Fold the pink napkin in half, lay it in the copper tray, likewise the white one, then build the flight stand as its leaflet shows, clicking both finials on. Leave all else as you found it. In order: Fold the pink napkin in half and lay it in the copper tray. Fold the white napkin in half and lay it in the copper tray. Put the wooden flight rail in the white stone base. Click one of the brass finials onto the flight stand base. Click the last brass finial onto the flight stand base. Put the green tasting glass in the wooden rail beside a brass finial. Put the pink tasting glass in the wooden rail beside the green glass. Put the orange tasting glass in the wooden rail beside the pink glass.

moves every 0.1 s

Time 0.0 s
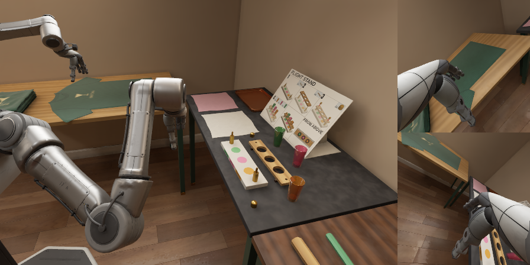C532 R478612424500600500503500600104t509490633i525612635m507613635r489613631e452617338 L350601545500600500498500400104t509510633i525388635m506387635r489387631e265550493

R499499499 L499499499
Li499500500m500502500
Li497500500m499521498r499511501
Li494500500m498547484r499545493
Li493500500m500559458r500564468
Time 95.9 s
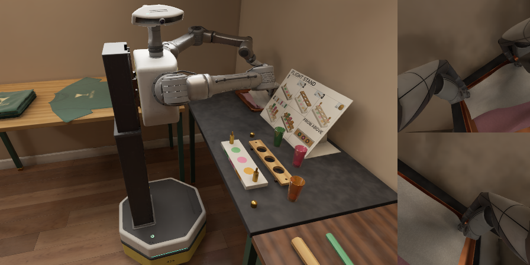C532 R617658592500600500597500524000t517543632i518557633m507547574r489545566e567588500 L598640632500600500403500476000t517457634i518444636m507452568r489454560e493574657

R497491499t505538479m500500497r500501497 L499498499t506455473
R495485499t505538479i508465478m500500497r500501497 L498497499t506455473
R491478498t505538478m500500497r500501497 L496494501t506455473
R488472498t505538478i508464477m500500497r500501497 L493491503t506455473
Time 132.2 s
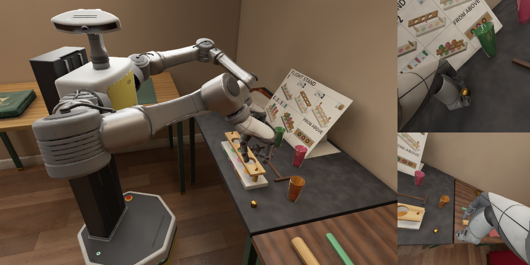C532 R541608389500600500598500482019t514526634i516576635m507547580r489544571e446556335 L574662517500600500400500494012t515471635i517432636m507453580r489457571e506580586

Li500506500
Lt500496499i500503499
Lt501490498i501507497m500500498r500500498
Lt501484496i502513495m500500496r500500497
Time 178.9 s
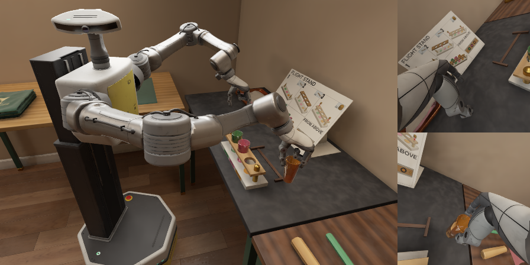C532 R578627410501600500598499481027t513519634i516575635m507548568r489547560e481569359 L550630522500600500402500518045t512491634i516407635m507453580r489457571e486562604

R466473529t500515497
R464479531t500515497
R463486532t500515497
R463493533t500515498e502490506
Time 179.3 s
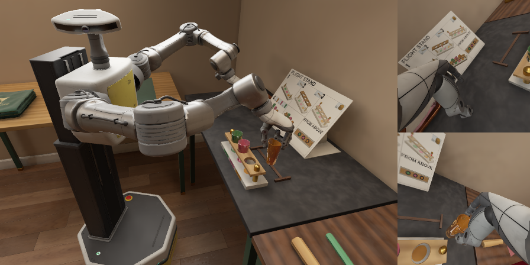C532 R564619422501600500598499481027t513519634i516575635m507548568r489547560e479563358 L550630522500600500402500518045t512491634i516407635m507453580r489457571e486562604

R465504531t500515498
R469513527500500501500t499515498
R479518518t499515497
R488517510t499515497
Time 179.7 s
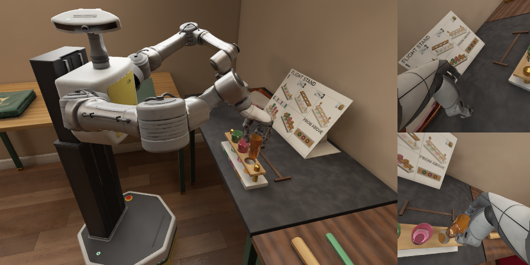C532 R552622433501600500598499481027t513519634i516575635m507548568r489547560e481563360 L550630522500600500402500518045t512491634i516407635m507453580r489457571e486562604

R494511504t499515497
Rt499515498
Rt499515498
Rt499515498
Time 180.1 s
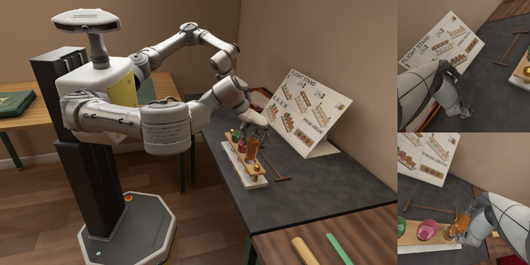C532 R551626434500600500598500481027t513519634i516575635m507548568r489547560e481565360 L550630522500600500402500518045t512491634i516407635m507453580r489457571e486562604

Rt499515497
Rt499515497
Rt499515497
R498500499t499515498i503485496
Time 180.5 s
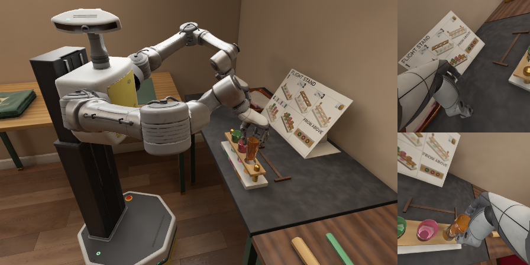C532 R551626434500600500598500481027t513519634i516575635m507548568r489547560e481565360 L550630522500600500402500518045t512491634i516407635m507453580r489457571e486562604

R498501499t499515498
R499504499t498515498
R499508499t498516497
R499513499t499516497
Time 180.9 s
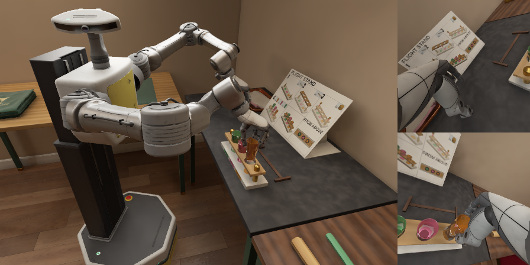C532 R551628434500600500598500481027t513518634i517574635m507548568r489547560e482566360 L550630522500600500402500518045t512491634i516407635m507453580r489457571e486562604

R499518500t499516497e504511502
R499521500t499516497e504512502
R499521500t499516498e504512502
R499519499t499516498
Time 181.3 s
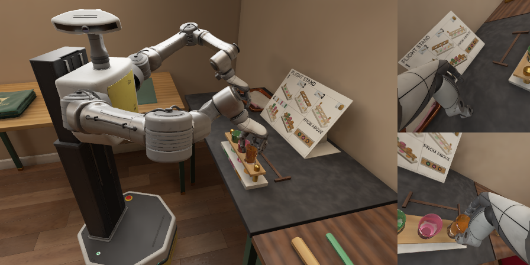C532 R551636434500600500598500481027t513518634i517574635m507548568r489547560e483570361 L550631522500600500402500518045t512491634i516407635m507453580r489457571e486562604

R498516499t499516498
R498511499t499516497
R499507499t499512498i500490498
R499503499t500504499i500496499
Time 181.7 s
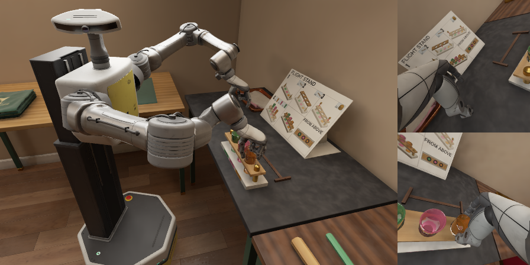C532 R551641434500600500598500481027t513518634i517574635m507548568r489547560e483574361 L550630522500600500402500518045t512491634i516407635m507453580r489457571e486562604

Rt500499500i500501500
hold
Ri501501500
Rt500499500i500501500
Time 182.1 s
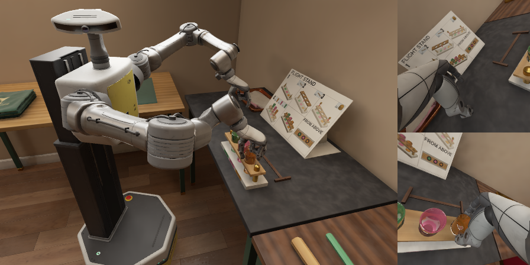C532 R551642434500600500598500481030t513516634i517576635m507548568r489547560e483574360 L550631522500600500402500518045t512491634i516407635m507453580r489457571e486562604

R499499500t499498500i500503500
Rt499494500i500509500m500499504r500499503
Rt499493500i500512500m500499506r500497506
Rt499492500i499513500m500500506r500497507
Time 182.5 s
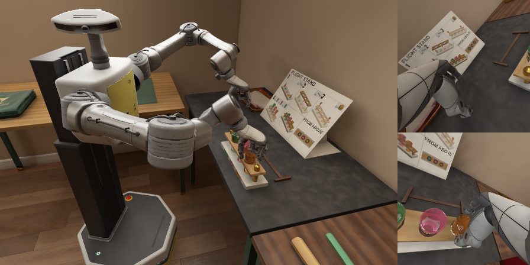C532 R551642434500600500598500481038t512511634i517584635m507547571r489546563e483574361 L550630522500600500402500518045t512491634i516407635m507453580r489457571e486562604

Rt499496500m500500507r500498507
Rt500499500m500500506r500499505
R499498499t500502500m500499505
R499494499r500500502
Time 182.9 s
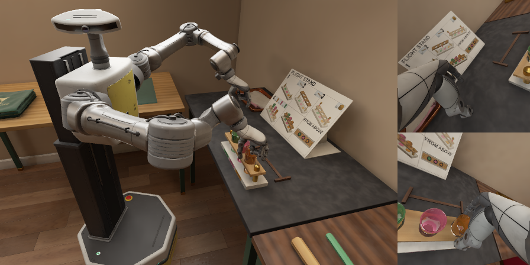C532 R551642434500600500598500481046t512508634i516592635m507547579r489543570e483574361 L550630522500600500402500518045t512491634i516407635m507453580r489457571e486562604

R498489499
R498480496
R497473491
R495468483
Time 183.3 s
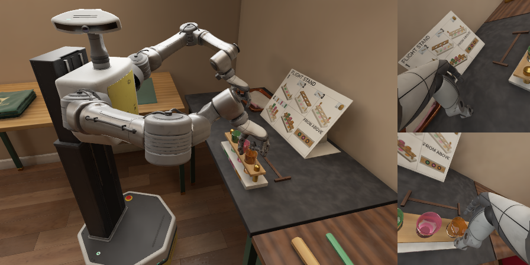C532 R551636433500600500598500481044t512509634i516592635m507547580r489543571e482570359 L550630522500600500402500518045t512491634i516407635m507453580r489457571e486562604

R494466475e481478484
R493467468
R492468464
R492472464
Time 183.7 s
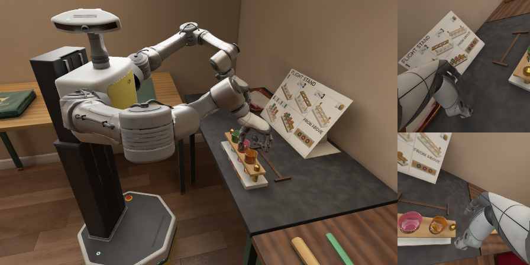C532 R549622421500600500598500481044t512509634i516592635m507547580r489543571e472562351 L550630522500600500402500518045t512491634i516407635m507453580r489457571e486562604

R493475468
R495481476
R496487484
R498494493
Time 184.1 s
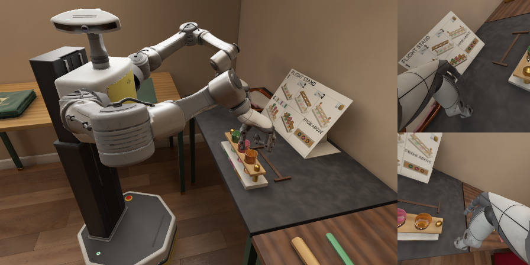C532 R547614410500600500598500481044t512509634i516592635m507547580r489543571e464558345 L550630522500600500402500518045t512491634i516407635m507453580r489457571e486562604

hold
R499499500
hold
hold
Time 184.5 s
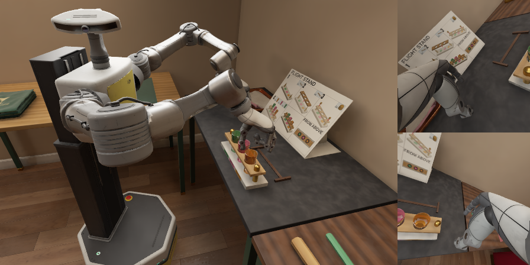C532 R547613410500600500598500481044t512509634i516592635m507547580r489543571e463558345 L550630522500600500402500518045t512491634i516407635m507453580r489457571e486562604

hold
hold
hold
hold
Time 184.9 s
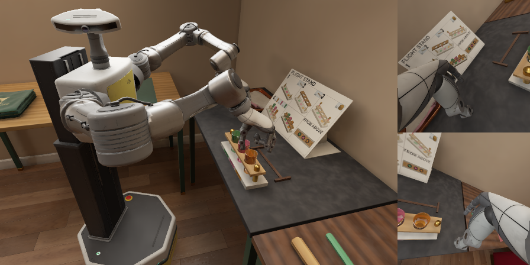C532 R547613410500600500598500481044t512509634i516592635m507547580r489543571e463558345 L550630522500600500402500518045t512491634i516407635m507453580r489457571e486562604

hold
hold
hold
hold
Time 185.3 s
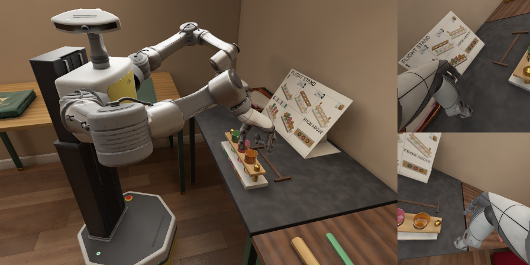C532 R547613410500600500598500481044t512509634i516592635m507547580r489543571e463558345 L550630522500600500402500518045t512491634i516407635m507453580r489457571e486562604

done
